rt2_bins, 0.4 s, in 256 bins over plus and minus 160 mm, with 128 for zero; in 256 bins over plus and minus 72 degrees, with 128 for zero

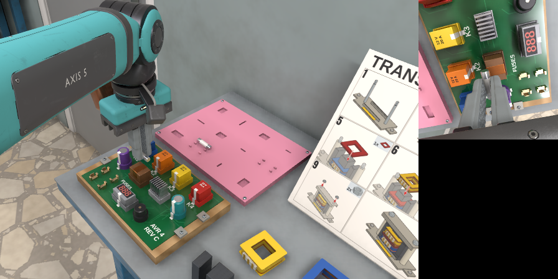R 419 200 83, 1 -1 -100, -100 5 -1, 8. Camera 116 -242 541, 57 52 -63, 70 -71 4

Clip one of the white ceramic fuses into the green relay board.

0 103 148 113 128 128 129 255
